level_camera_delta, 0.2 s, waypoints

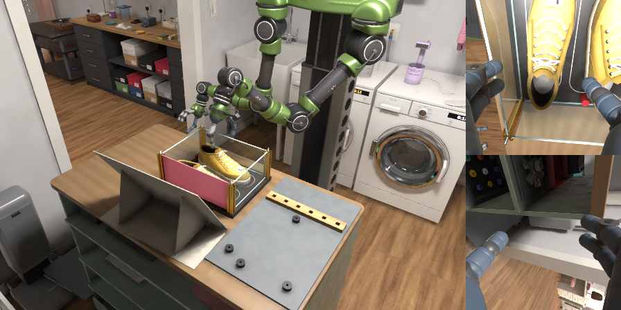R -262 944 1720, -58 45 -68, -31 -89 -33, 80, tips 0 -49 146, 12 48 147, -12 48 147. L -41 704 1183, 5 100 6, -63 8 -77, 87, tips 0 53 145, 12 -52 147, -12 -52 146. Base. Camera 1748, 0 55 83, 100 0 0

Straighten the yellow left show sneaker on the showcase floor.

R500500500500500500499t500500500i500500500m500500500 L502515500500500501501t500500500i500499500m500500500 B500500500
